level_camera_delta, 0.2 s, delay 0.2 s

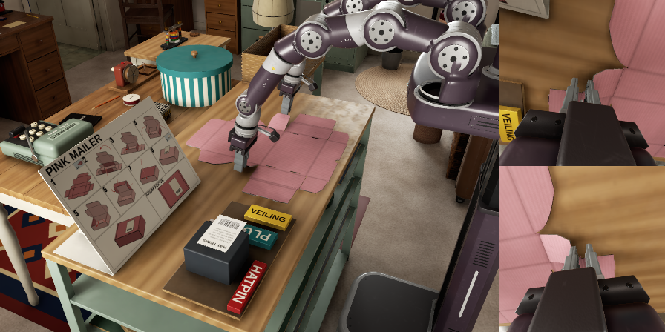R 135 783 1546, -13 99 6, 40 -1 91, 17. L -32 783 1170, -14 99 5, 40 1 91, 17. Base. Camera 1689, 0 56 83, 100 0 0

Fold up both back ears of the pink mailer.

R506524514500500500501 L493524487501500500501 B500500500
